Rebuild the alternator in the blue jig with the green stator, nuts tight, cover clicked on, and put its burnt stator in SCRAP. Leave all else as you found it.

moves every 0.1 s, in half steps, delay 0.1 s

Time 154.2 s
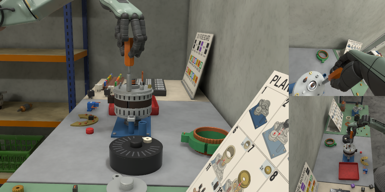C514 R489515454501600501558500419027t519534649i531579650m508580650r487549580e389492455

R500500502498526502500t500505500i500494500m500494500
R498500500500482502500t501505498i499497499m500498499
R498500500500442502500t502512496i498494497m499497497r500500497
R498500498500422500500t503518494i498492497m499495497r500500496
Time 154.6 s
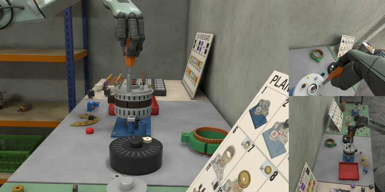C514 R489515454500600500553500415021t519536649i531577650m508574650r487549579e394490457

R500498498500418500500i499491497
R500498500500420500500i499489497m500494498r500500497
R500500500500424498500r500500497
R500498500502426498500m500495498r500500497
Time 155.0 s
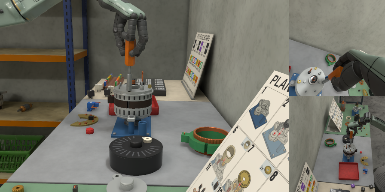C514 R489515454499600499592500460018t519538648i531577650m508573649r487549575e384494451

R498498500502426500500r500501497
R500498500500426500500t502516495r500501497
R502498500500428498500
R502498498502428498500r500501497
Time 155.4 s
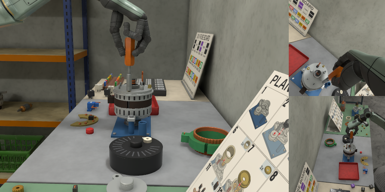C514 R489515454500600499599500514018t519538648i531577650m508573649r487550571e382495447

R500498498502424500500
R500498500500420500500
R500500500500418500500r500501499
R500498498502418502500
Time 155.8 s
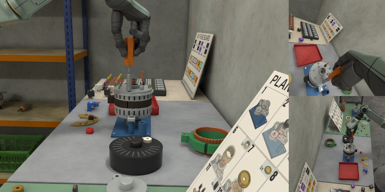C514 R489515454501600499575500566018t519538648i531577650m508573649r487551568e390492442

R500498498502418502500t501507498i499495499m500498499
R500498500500416500500t500499500i500501500m500501500r500499501
R500498500500436500500
Ri500501500m500501500
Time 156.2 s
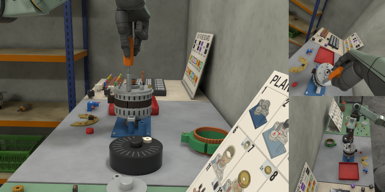C514 R489515454501600500524500597021t519536648i531578650m508574649r487551568e405485438

R500498500500494502500t500500499i500501500m500501500
Rt500499500i500501500m500502500
Rt500494500i500505500m500506500r500500501
R500500500m500506501r500499505
